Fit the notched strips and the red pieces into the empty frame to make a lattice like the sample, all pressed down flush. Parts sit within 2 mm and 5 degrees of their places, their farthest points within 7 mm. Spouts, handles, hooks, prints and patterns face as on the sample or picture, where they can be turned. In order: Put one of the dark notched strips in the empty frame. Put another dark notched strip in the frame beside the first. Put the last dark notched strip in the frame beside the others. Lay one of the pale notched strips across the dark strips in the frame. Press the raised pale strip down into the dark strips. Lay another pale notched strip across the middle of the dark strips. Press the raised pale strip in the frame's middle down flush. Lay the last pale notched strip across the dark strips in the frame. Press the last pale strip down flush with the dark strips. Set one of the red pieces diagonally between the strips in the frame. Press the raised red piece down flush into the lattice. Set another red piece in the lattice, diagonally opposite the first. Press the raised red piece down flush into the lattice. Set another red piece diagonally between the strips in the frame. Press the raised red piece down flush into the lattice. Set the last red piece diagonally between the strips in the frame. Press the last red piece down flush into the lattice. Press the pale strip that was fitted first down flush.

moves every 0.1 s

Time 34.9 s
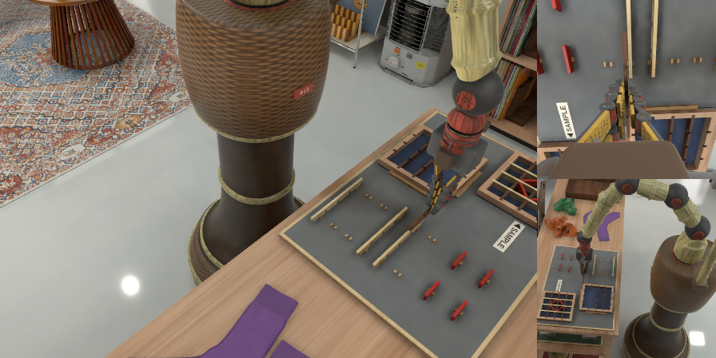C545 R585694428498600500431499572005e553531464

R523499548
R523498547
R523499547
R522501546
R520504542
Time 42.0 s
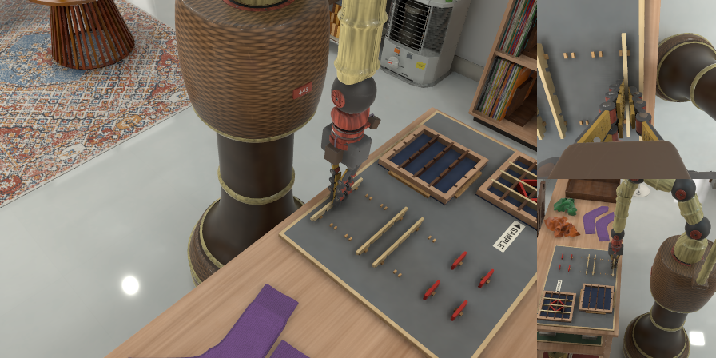C545 R534703439499600500431499572005e528530453

hold
hold
hold
hold
R500492501
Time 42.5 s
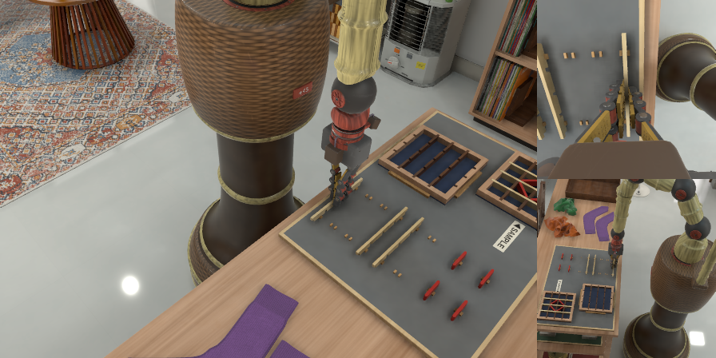C545 R534703439499600500431499572005e528530453

R502484502500499500500
R511477506500493500500
R522475511500486500500
R529482514500479500500
R532491515501475500500
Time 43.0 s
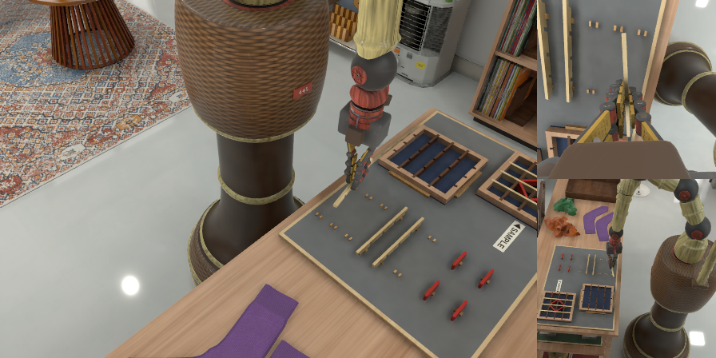C545 R544693444499600500415499553005e533521460

R531498514501473500500
R528499513501472500500
R525499513501472500500
R525498512500473499500
R525499512500473499500
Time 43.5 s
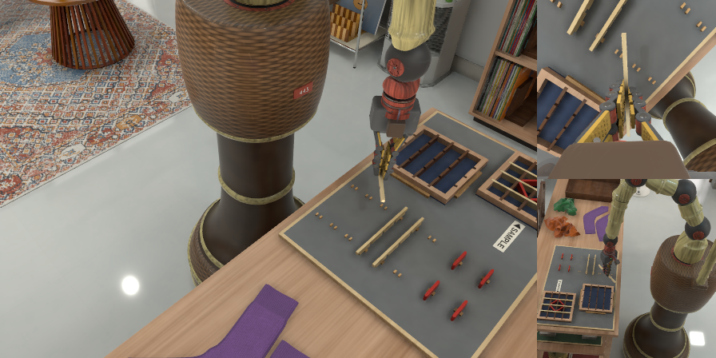C545 R560693450499600500400499504005e544521467

R524499511501473499500
R525499511501473500500
R526499512500473500500
R527498513500473499500
R529499514501473499500
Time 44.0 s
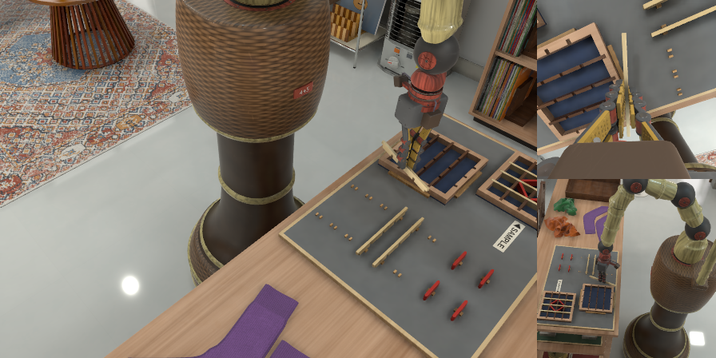C545 R575693457499600500411499454005e554522474

R531501515501474499500
R532504514501477499500
R524506510500486499500
R512508506500494500500
R503505502
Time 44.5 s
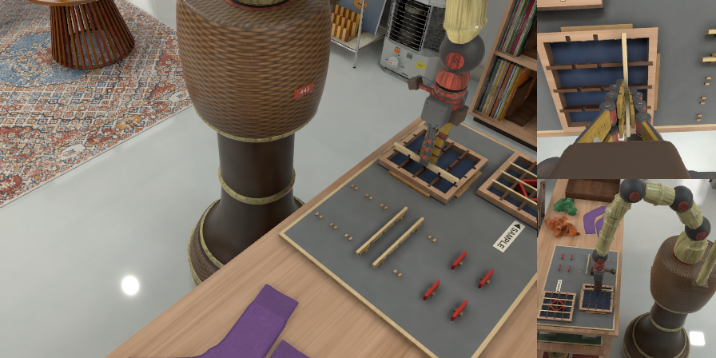C545 R588697462498600501428499431005e563526480

R499501500
R498499500500500499500
hold
hold
R500500500501500499500
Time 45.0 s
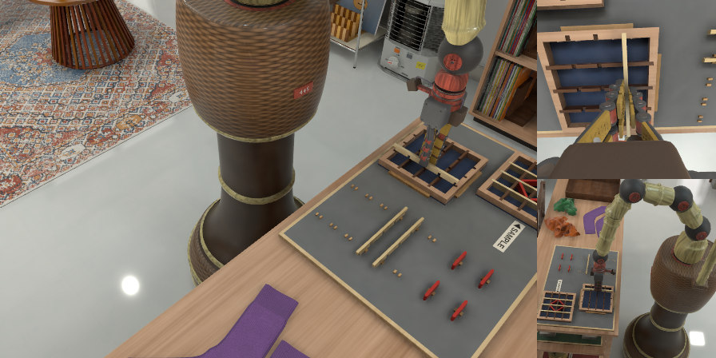C545 R588697462499600501428500430005e563527479

R500501500501500498500
R499503500
R498503500
R498503500
R499503501
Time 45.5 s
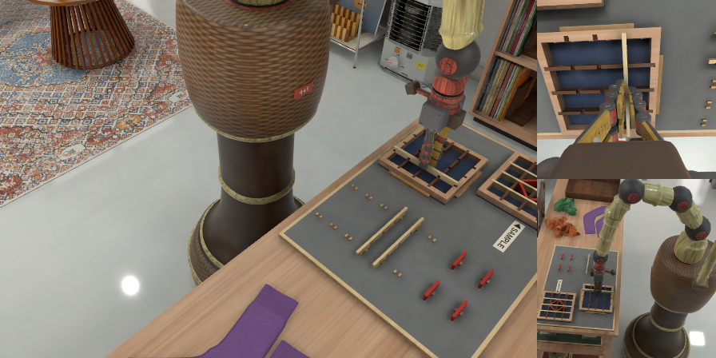C545 R588699462501600502428502431005e563529478

hold
hold
R498502500
R498503500
R498504500500499500500
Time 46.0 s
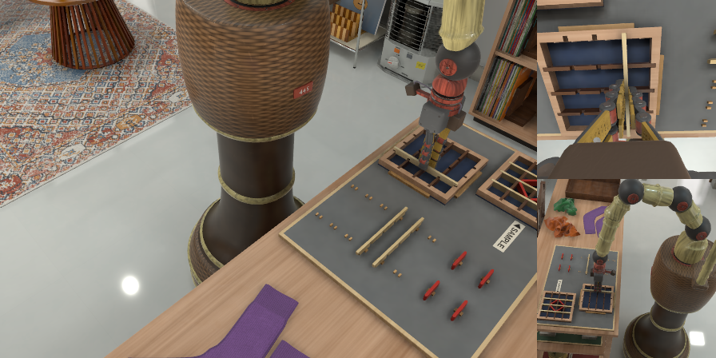C545 R588700462500600502428502430005e563529478

R498504501
R498504501500500500500
R498503501500502500500
hold
R497504502500500499500
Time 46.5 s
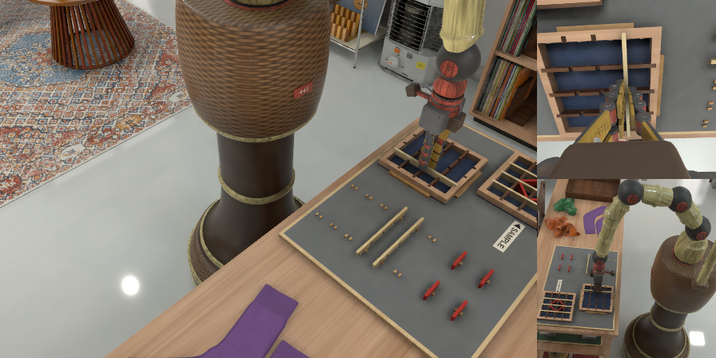C545 R588701462500600502428501431005e564530478

R498502501
R499500501500500499510
R499499501500500499508
hold
hold
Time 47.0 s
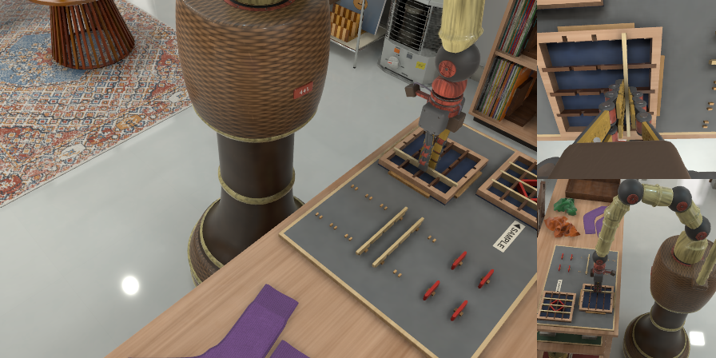C545 R588700462501600502428502431008e564530478

hold
hold
R498499500500500500500
R498495500
R498491500500503500486
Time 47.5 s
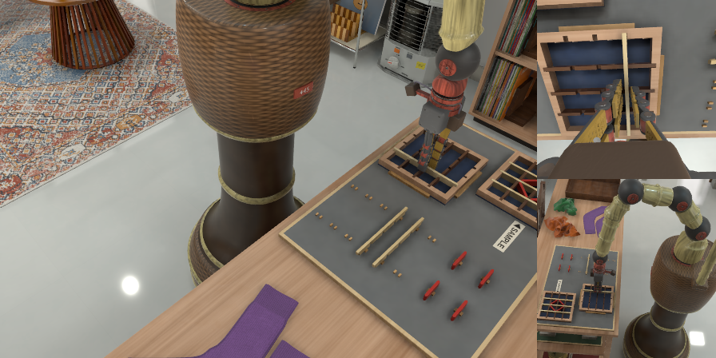C545 R588700462501600502428502431014e563529478

R499491500500522500500
R499495500500541500500
R499498500501550501500
R499499501501548501500
R499501504499531501500
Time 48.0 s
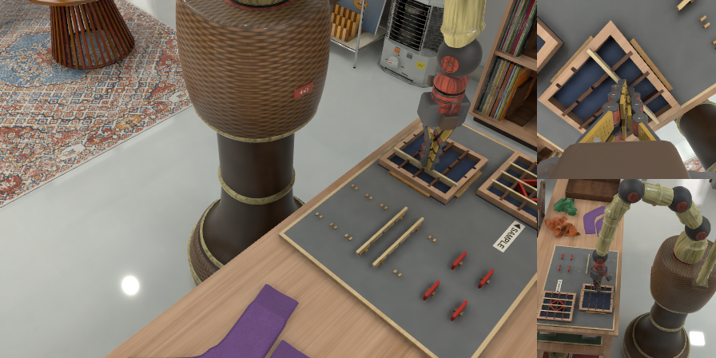C545 R588698462500600502400500497000e563528478

R499502507
R498504506499502501500
R497505502
R497505501
R497506501
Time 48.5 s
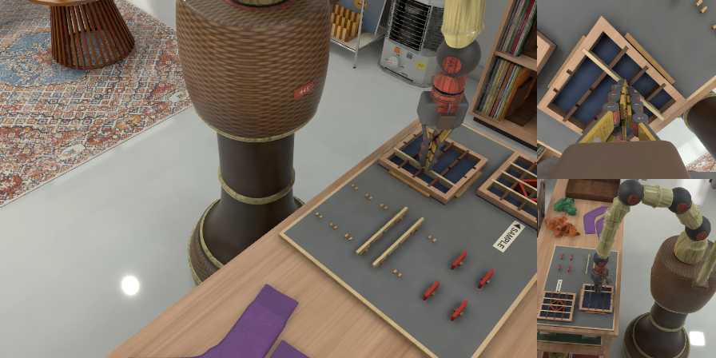C545 R588700464499600500400499502000e565529479

R496506501
R497505501
R497506501
R497507501
hold
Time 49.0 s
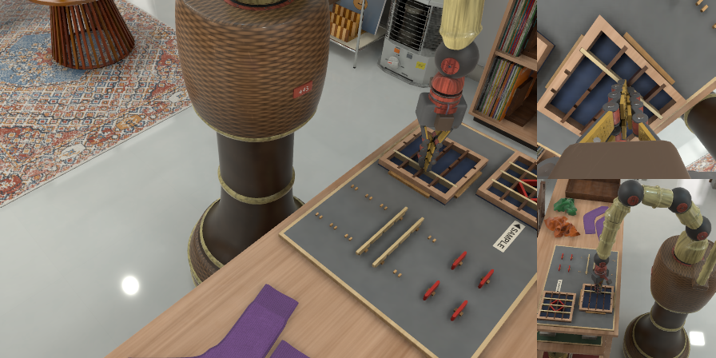C545 R588701464499600500400499502000e566530479

hold
R498499500
R498491497501500501516
R491482486501504500500
R482476475500509499500
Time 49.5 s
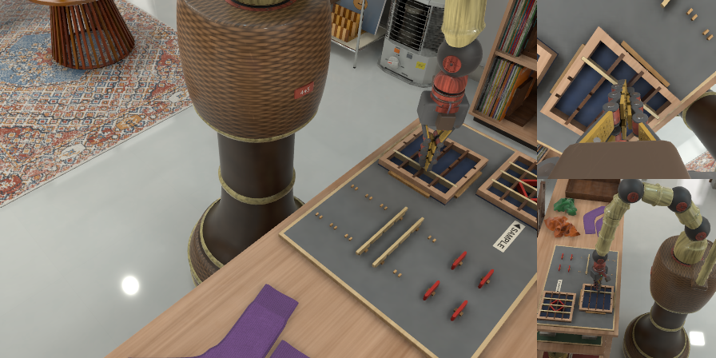C545 R586697460499600501400499506000e563527478

R474483468500514500500
R473493464499517500500
R475499465499518501500
R478499467500518501500
R479498468499518500500
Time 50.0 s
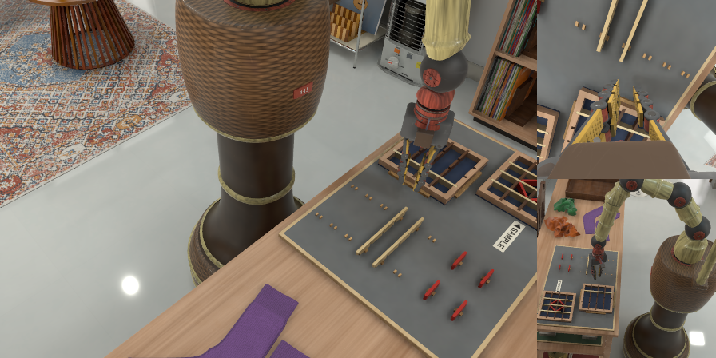C545 R573694441499600501407499538022e551525467

R478498469499519500500
R477498468499519500500
R476499466499518500500
R475500463499517500500
R475502464499516501500
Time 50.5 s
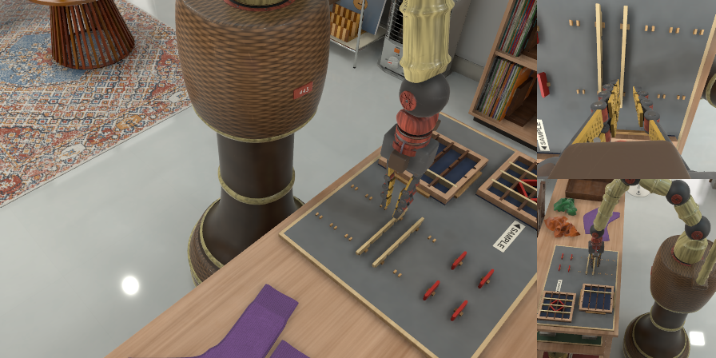C545 R560694423499600500425499567022e540527456

R481506473499510501500
R488508484500504500500
R494505494
R498501499499501500500
hold
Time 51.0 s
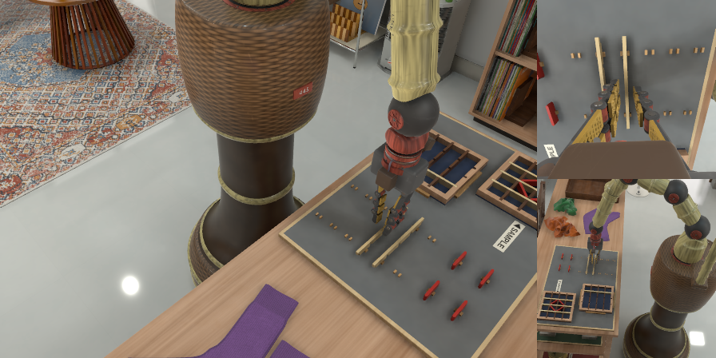C545 R556697416499600500431499572022e536530451

R500498502
hold
hold
R500505501
R501511501500500500494
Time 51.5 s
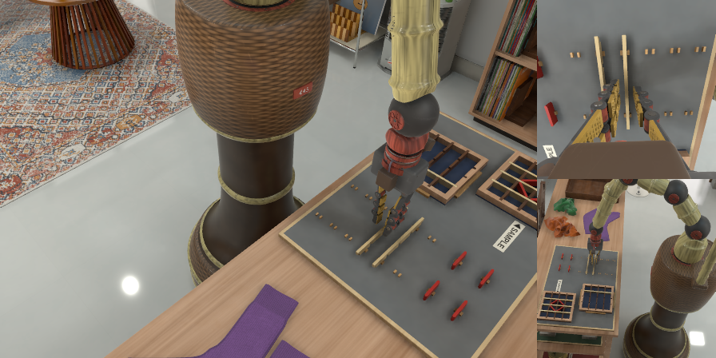C545 R556699417499600500431499572022e536531451

R500513501
R500511501
hold
R499500500
hold
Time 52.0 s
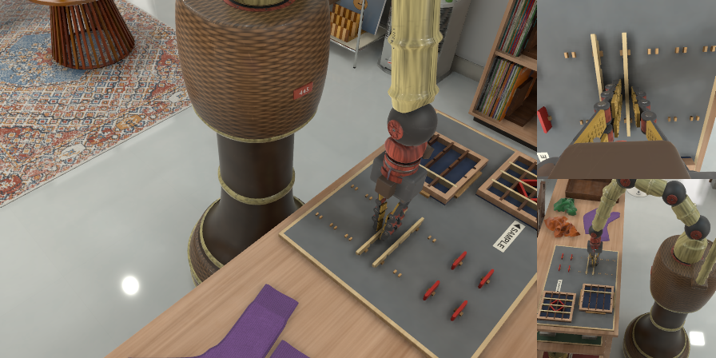C545 R556703417499600500431499572016e538535449

R499499501500500500484
hold
hold
hold
hold
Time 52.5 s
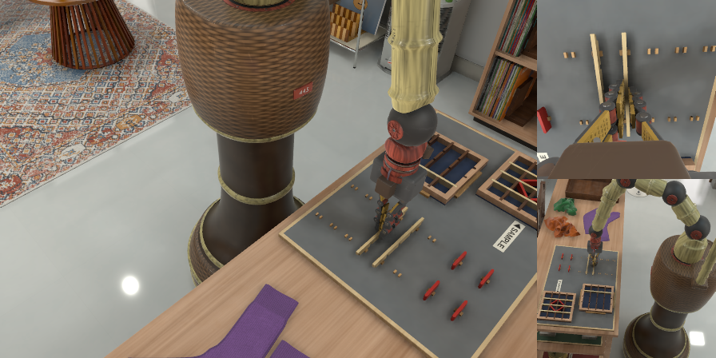C545 R556703417499600500431499572005e538535449

hold
hold
hold
hold
hold
R500491501
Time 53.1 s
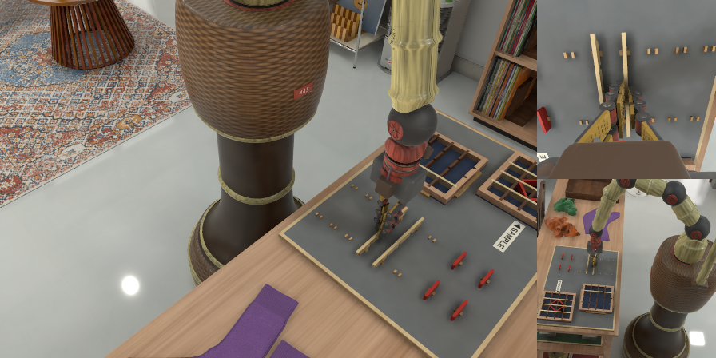C545 R556703417499600500431499572005e538535449

R501483503500499500500
R508476511500494500500
R515475522500488500500
R521482530500480500500
R523492534501474500500
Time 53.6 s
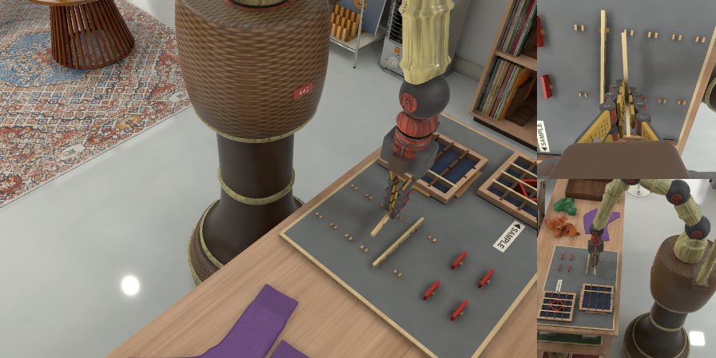C545 R562693425499600499419499558005e541526457

R523498533501472500500
R521499529501472500500
R519499527501472500500
R517499527501473500500
R517498527501473499500
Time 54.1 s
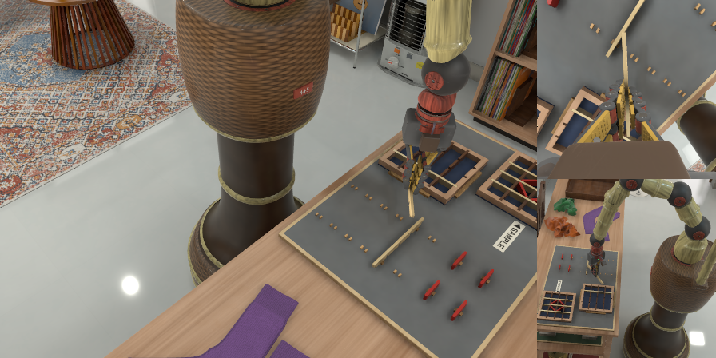C545 R574693441498600500400498510005e551525467

R517498526501472499500
R518498526500472499500
R519499527500472500500
R520499529501472500500
R521499531501473500500
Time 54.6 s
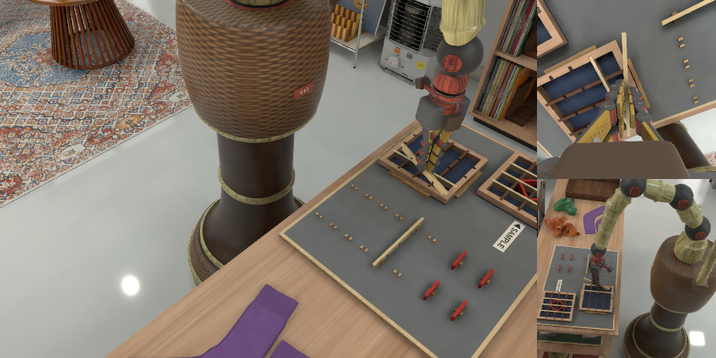C545 R585693455498600500410499457005e559524477

R523501533501475499500
R522503533501477499500
R516507524500486500500
R509509513500495499500
R502506505501499499500
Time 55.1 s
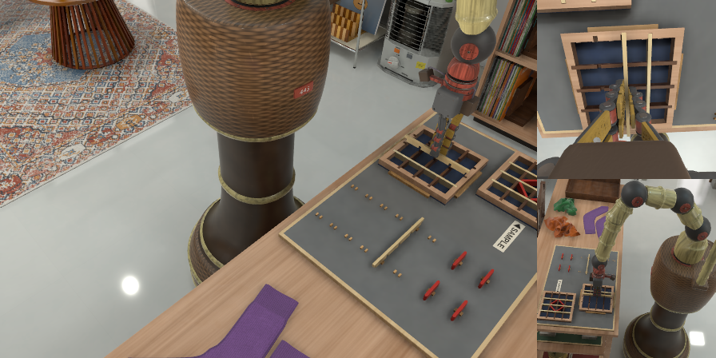C545 R596697469499600500428499431005e568527486

hold
hold
hold
R499500501500500499500
R499501500501500498500
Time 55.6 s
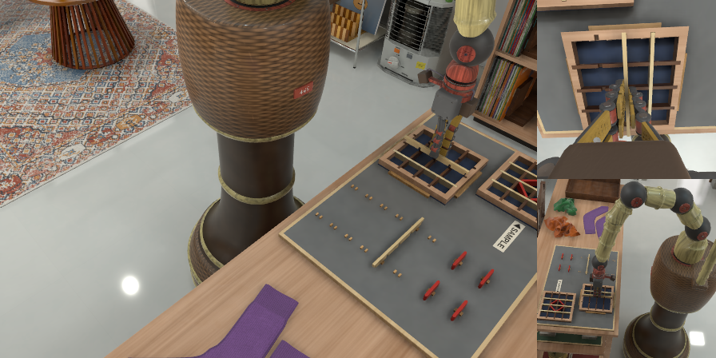C545 R596698470500600500428500431005e568528486

R498502499
R498503500
R498503501
R498503501
hold
